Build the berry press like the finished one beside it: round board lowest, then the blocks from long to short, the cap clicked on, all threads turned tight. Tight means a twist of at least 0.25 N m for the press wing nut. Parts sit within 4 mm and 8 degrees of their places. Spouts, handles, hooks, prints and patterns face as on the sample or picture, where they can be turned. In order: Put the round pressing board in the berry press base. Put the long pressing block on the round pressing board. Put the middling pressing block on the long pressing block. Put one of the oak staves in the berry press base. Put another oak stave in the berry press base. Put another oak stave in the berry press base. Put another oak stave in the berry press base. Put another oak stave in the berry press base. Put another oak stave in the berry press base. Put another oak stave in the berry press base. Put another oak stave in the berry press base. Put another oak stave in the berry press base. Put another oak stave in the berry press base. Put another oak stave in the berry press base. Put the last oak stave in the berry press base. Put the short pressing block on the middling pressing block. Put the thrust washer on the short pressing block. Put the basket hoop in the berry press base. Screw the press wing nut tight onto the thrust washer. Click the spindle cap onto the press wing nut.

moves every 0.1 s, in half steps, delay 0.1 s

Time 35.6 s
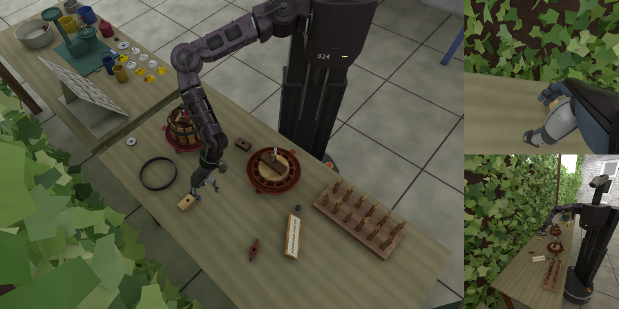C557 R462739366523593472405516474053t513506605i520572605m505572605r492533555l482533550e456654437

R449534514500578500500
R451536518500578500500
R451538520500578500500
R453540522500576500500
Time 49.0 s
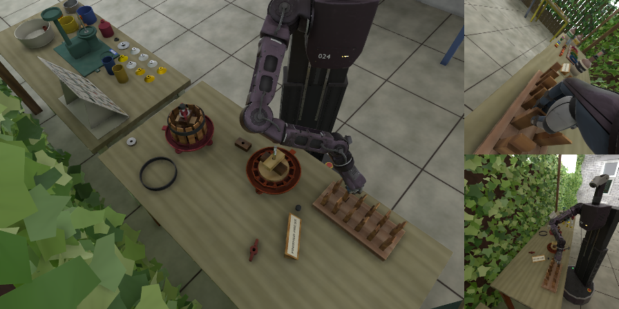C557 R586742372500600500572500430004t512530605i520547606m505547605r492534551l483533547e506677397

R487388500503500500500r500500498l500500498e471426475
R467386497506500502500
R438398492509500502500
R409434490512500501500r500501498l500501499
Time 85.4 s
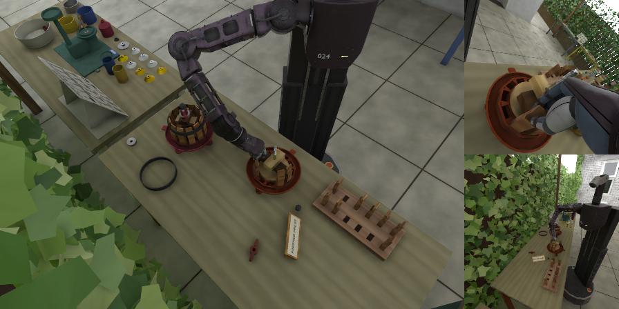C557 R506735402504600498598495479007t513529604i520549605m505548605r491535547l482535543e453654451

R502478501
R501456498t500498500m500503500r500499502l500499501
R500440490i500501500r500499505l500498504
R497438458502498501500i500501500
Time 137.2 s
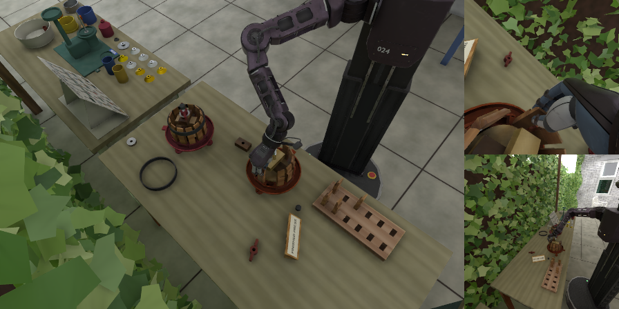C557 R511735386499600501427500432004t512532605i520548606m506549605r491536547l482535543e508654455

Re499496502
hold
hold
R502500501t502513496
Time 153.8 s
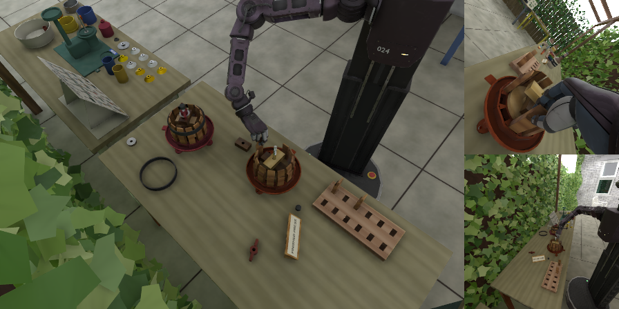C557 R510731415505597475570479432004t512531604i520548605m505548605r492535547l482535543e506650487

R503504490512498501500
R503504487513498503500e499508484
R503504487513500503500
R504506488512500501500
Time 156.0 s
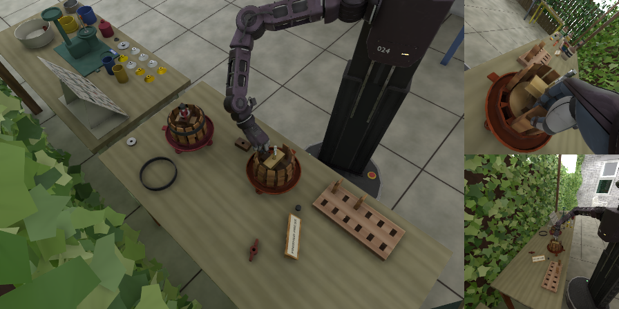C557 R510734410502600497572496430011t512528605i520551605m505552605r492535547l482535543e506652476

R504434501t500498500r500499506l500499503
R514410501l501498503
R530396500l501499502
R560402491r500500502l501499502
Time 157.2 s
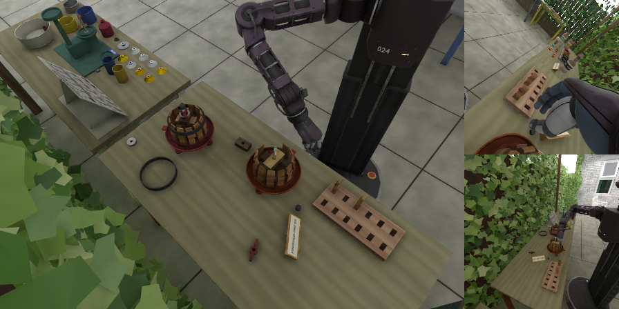C557 R553715397501600499572499431016t512525605i520554605m505554605r492534555l482532549e505644467

R601562441502502501500
R593568438
R582572440
R558576451
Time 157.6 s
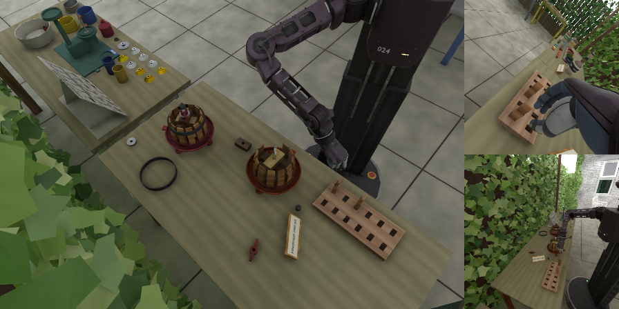C557 R573728385500600500572500430016t512525605i520554605m505554605r492534555l482532549e512655446

R536578467
R512568484
R502550497
R500526500499500502500
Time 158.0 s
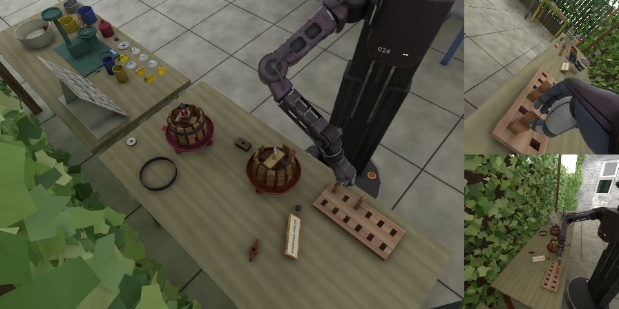C557 R579743379501600500572500430016t512525605i520554605m505554605r492534555l482532549e520666436

hold
hold
hold
hold
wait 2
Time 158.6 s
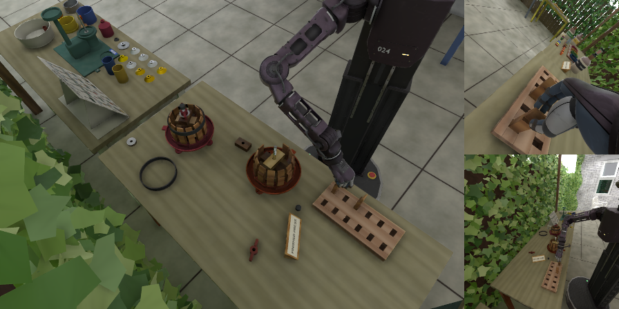C557 R579745379500600500572500430016t512525605i520554605m505554605r492534555l482532549e522668436

R499500502
hold
hold
R503500500
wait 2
R504508501t500505500i500496500m500495500e503498492
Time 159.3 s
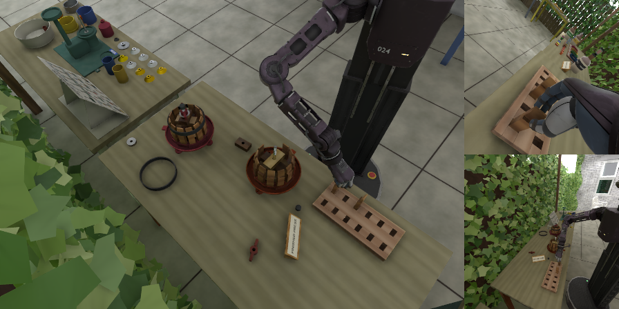C557 R578745379500600500572500430016t512525605i520554605m505554605r492534555l482532549e521668436

R506516499e507502491
R504514498t500505500i500495500m500495500e506504495
Rt500505500i500495500m500495500e503504500
Rt500505500i500495500m500495500
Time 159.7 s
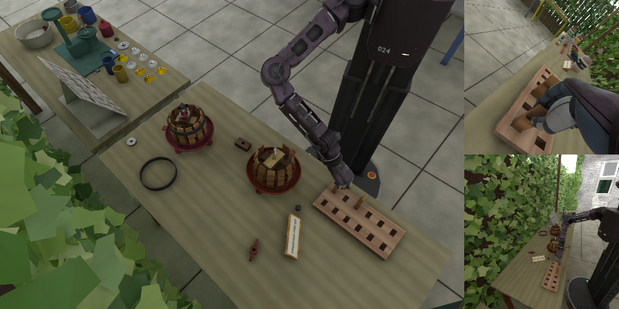C557 R579748379500600500572500430007t512529605i520549605m505549605r492534555l482532549e522669435

Rt500502500i500499500m500499500
Rt501508497i499498499m500498498
Rt502514495i498495498m500495497r500500498l500501498
Rt502516493i498493497m499493496l501500498
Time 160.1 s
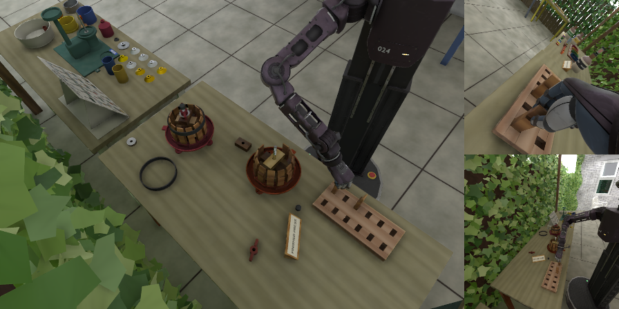C557 R579747379500600500572500430005t513531605i520548606m505548606r492534555l482532549e522669435

R504488501r500500497l501500498
R504470501t501515494i499491496m499491496l501500498
R503450510i499491497r500500498l500500498
R508434526500502500500r500500498l500500498
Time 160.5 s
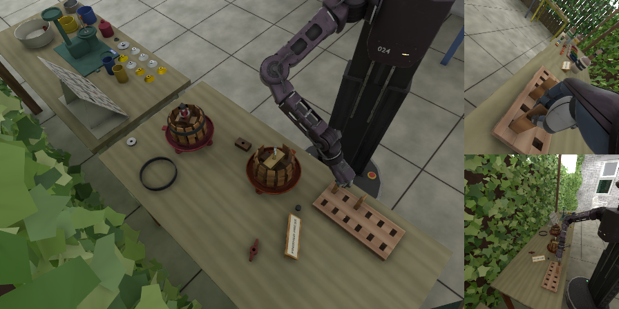C557 R579744379500600500572500430003t513532604i520548605m505548605r492533552l483533547e522668435

R506430558497508500500
R498438594493516499500r500500498l500501498
R479452618488520499500
R461462626488522499500
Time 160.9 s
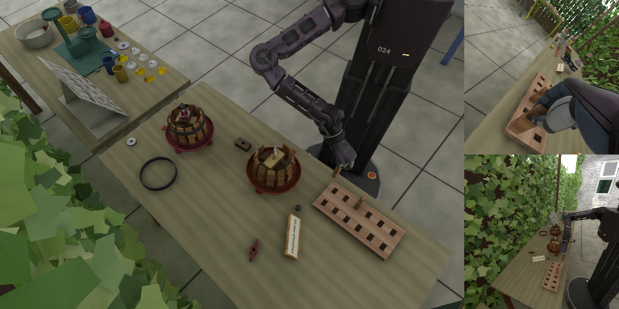C557 R579731392500600496566497425003t512531604i520547605m505548605r492533550l483533544e515665447

R441474622488522499500r499501498l500501499
R423484612490524500500
R407490597490524500500
R392494581489524501500
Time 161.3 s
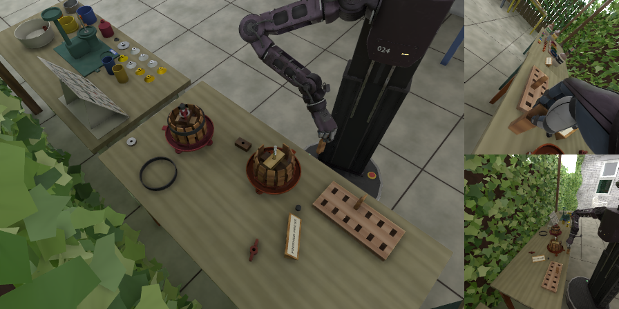C557 R565726416500599488553490416003t512531604i520547605m505548605r491534548l482534543e508660479

R384498559489522501500
R374502539489524501500
R378506517490522503500
R391508497493518502500
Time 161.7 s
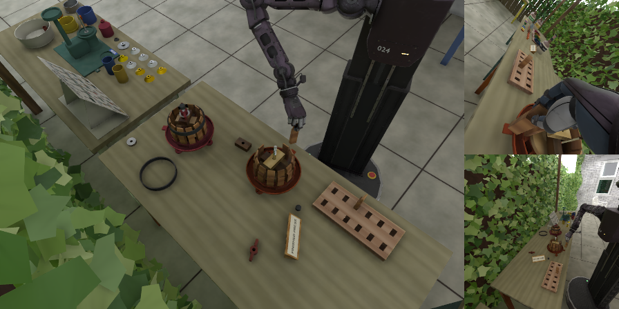C557 R540725426496598480539483409003t512531604i520547605m505547605r491534548l482534543e509645500

R403506481493518502500
R425506470493516502500
R444508464493512502500
R469508471
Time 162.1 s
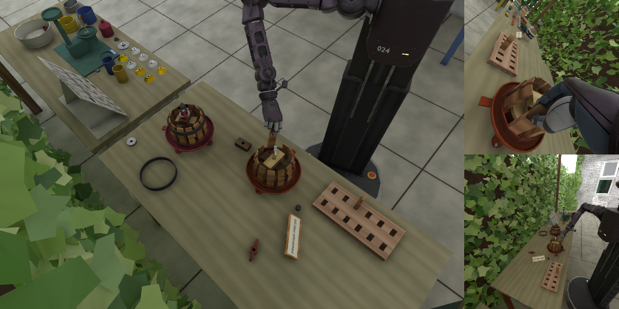C557 R522727422493597476529479406003t512531604i520547605m505547605r491534548l482534543e510642502

R488508486
hold
hold
R504498498
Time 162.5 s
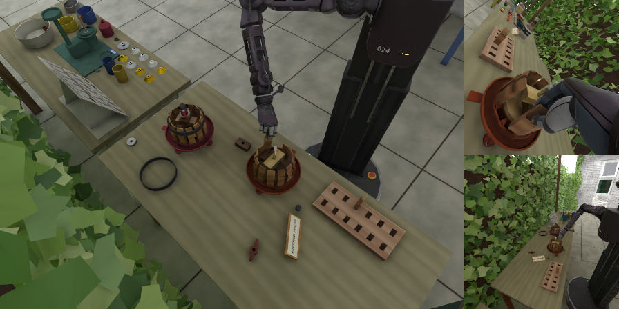C557 R519728420492597475527478406003t512531604i520547605m505547605r491534548l482534543e509645500

hold
hold
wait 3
R504502495
R505504491498500499500
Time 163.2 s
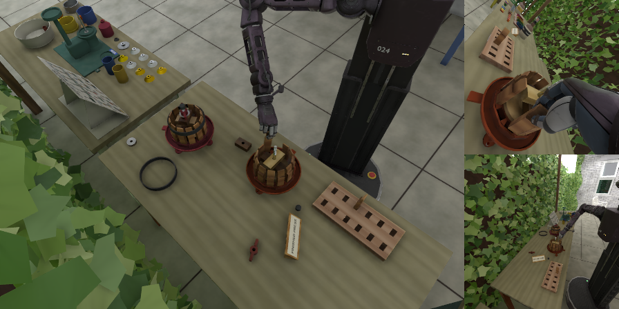C557 R519728420492596475527478406003t512531604i520547605m505547605r491534548l482534543e509645500

R506506489
R505508491498500499500
R505510494
R506508499
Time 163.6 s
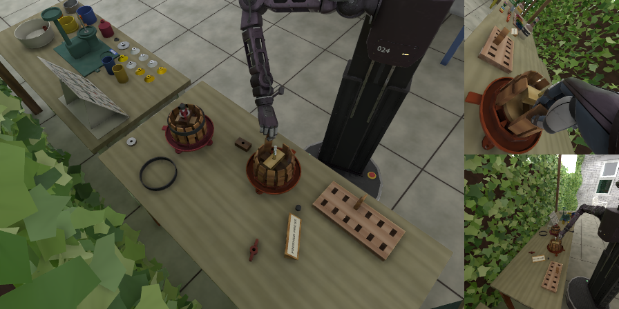C557 R519730419492596474527477406003t512531604i520547605m505547605r491534548l482534543e509647499

R506506502
R508504503
R508502503
R507504501503500500500
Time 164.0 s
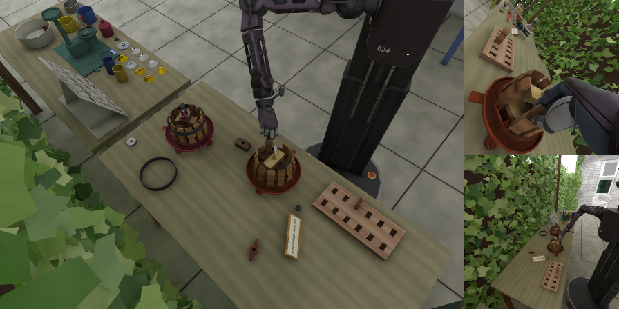C557 R520731419493596474527477407003t512531604i520547605m505547605r491534548l482534543e509648499

R502504494507498498500
R501504488509498495500
R500502487511498496500
R501504486511500496500
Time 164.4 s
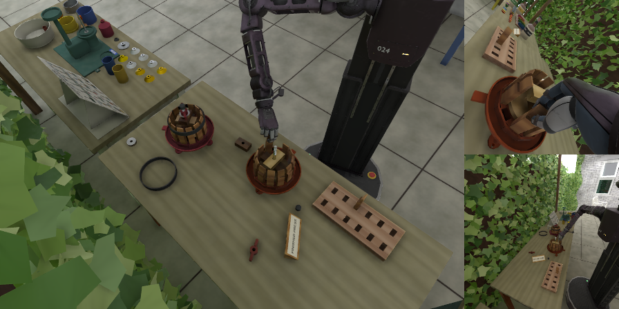C557 R520733419495597477528479406003t512531604i520547605m505547605r491534548l482534543e509648497

R499504484512500497500
R498506486514500495500
R494502488511500496500
R496506492511500496500
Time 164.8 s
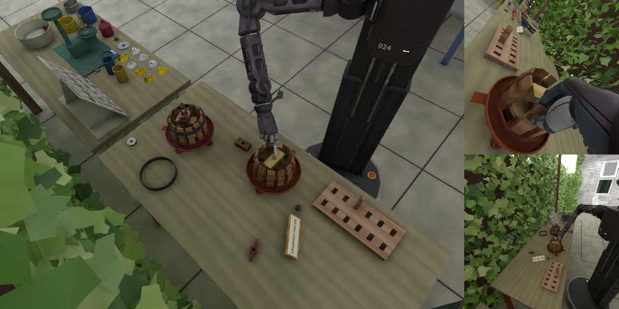C557 R519734416498599485527486405003t512531604i520547605m505547605r491534548l482534543e506645489

R497506490511498496500
R496504489511500496500
R496504492508500496500t501514495i498491496m500493497r500501499l500501500
hold
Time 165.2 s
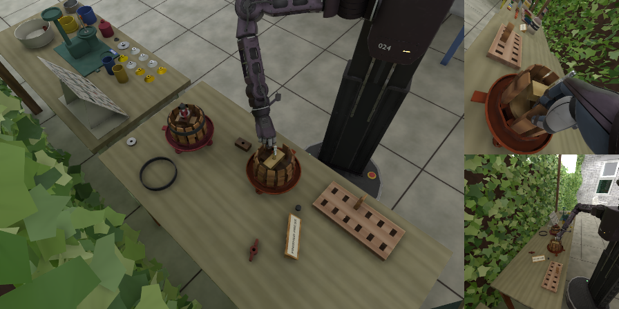C557 R518735415501600492527492404003t512531604i520547605m505547605r491534548l482534543e505643482

hold
hold
hold
R504498498
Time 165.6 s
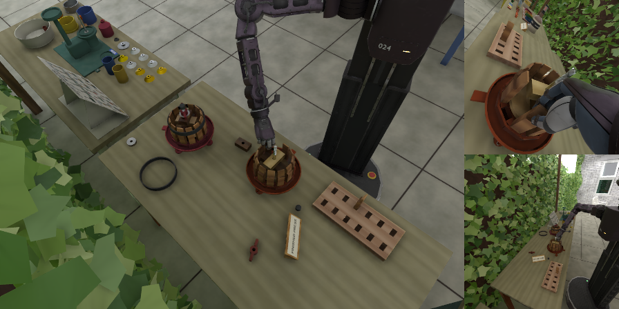C557 R518735414502600494527493404004t512531604i520547605m505548605r491535547l482535543e505643481

hold
R504496498
hold
hold
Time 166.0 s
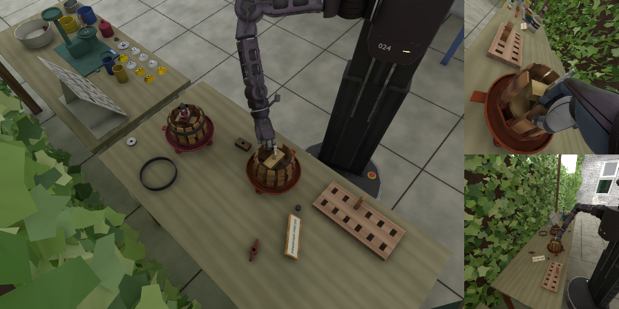C557 R518735414502600494527493404004t512531604i520547605m505548605r491535547l482535543e505642481

hold
R503500500t501508498i499496499m500496499
Rt501500500i500499500m500499500
R503500500t500498500i500502500m500502500
R503498500t500496500i500504500m500504500
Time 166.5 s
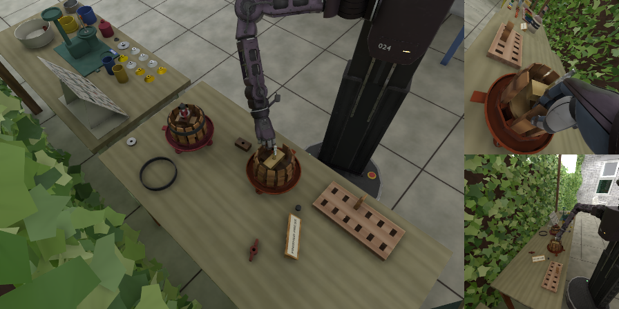C557 R518735414502600494527493404006t512530605i520548605m506548606r491535547l482535543e505642481

R503488500t500495499i500506499m500507499r500500501l500500501
R503476500t500496500i500505500m500505500r500499505l500498504
R501468498r500500504l500499503
R504466498500498500500r500499503l501498504
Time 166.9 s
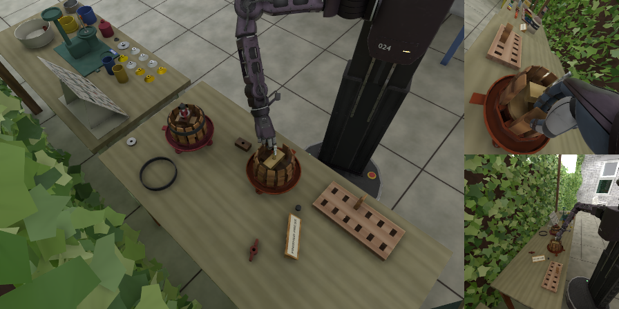C557 R518733414502600494527493404016t512525604i520553605m506554605r492534550l482534545e505640481

R504464498r500500502l501499503e501484516
R503466500m500499500e506496532
R500460500502500501500r500500502e507502541
R505428491502490501500l500500502e512502553
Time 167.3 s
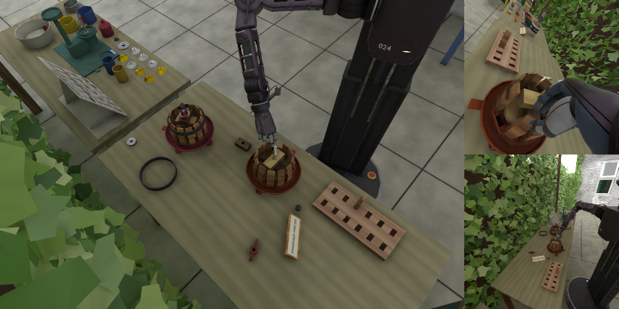C557 R518726414502600494528493404017t512524605i520554605m506554606r492534553l482533549e505637484

R515394481502478501500r500500502e510498549
R533384460502462501500l500500501e504486508
R553400438502450501500e487478455
R576438418502442501500e485474402
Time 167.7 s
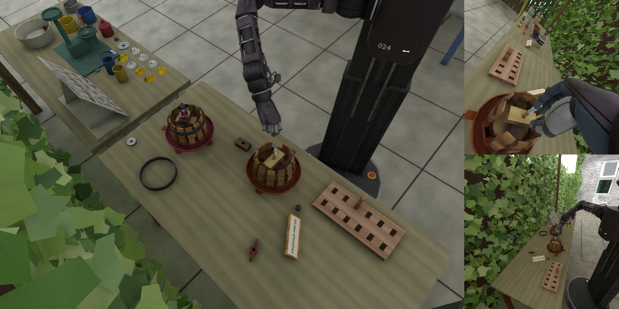C557 R522706409502600495546494411017t512524605i520554605m506554606r492534555l482533550e506636491

R593478410503442500500e489480370
R603510410503448500500
R606530415502458501500
R607544424500468503500
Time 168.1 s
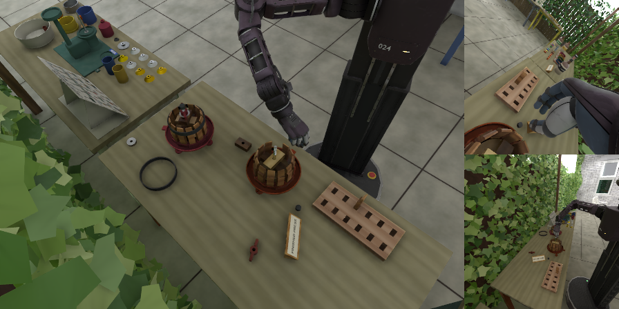C557 R540703391503600498576496435017t512524605i520554605m506554606r492534555l482533550e505632467

R606554428500478503500
R605560432499488502500
R605564437499496502500
R604566441500504503500
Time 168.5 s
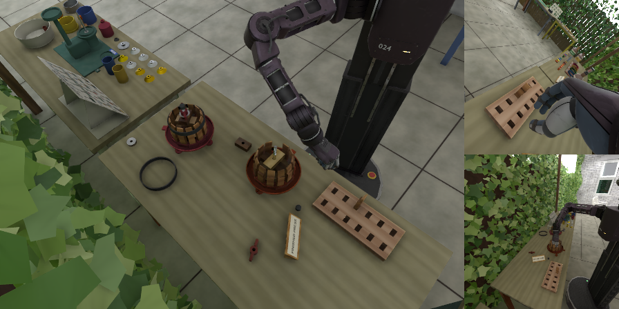C557 R562714377502600499585498447017t512524605i520554605m506554606r492534555l482533550e512636440

R603566446500512503500
R593562455499516502500
R578552467500518500500
R568546474500518500500
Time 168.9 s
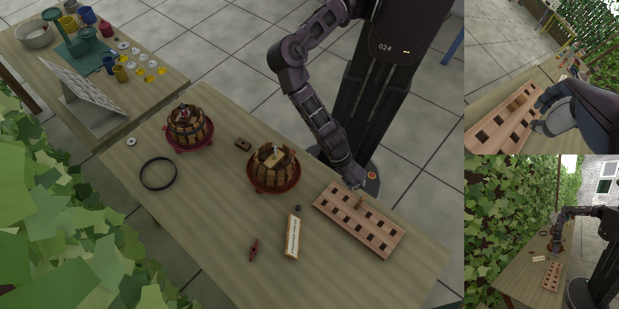C557 R582727367501600500581499441017t512524605i520554605m506554606r492534555l482533550e528639418

R556542480499516502500e603478428
R547544485498514503500e570512458
R537544491499512502500e542538479
R531548496500510500500e529546489
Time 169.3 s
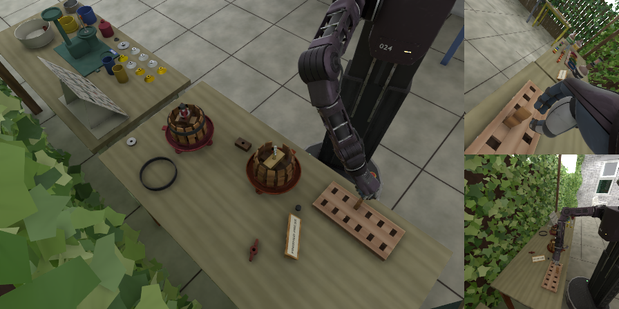C557 R592736363500600500574500433017t512524605i520554605m506554606r492534555l482533550e546637405

R520548500e518548496
R509540502e505540504
R502522501e499522504
Re499510502
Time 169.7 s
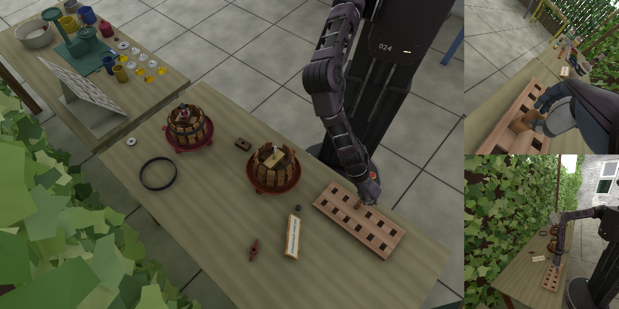C557 R596745362500600500572500430017t512524605i520554605m506554606r492534555l482533550e550646404

hold
hold
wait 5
R502508504500502503500t501506500i500495500m500494500
R502516504
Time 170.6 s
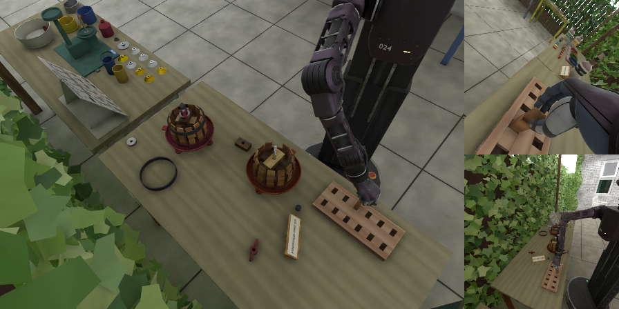C557 R595745362501600500572500430017t512524605i520554605m506554606r492534555l482533550e550647404

R503514502t500506500i500495500m500494500
Rt500505500i500495500m500494499
Rt500501500i500495500m500499499
Rt500503499i499499500m500498499
